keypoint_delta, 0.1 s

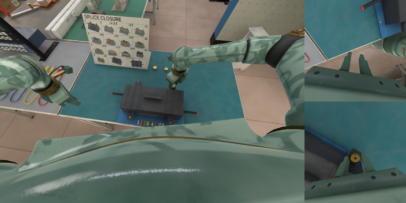R 128 519 339, 0 100 1, 79 0 61, 38. L -357 431 190, 1 100 1, 72 0 -69, 24. Base. Camera 615, 0 92 40, 100 0 0

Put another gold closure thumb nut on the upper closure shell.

R501477499499500500499500500 L500500500 B500500500
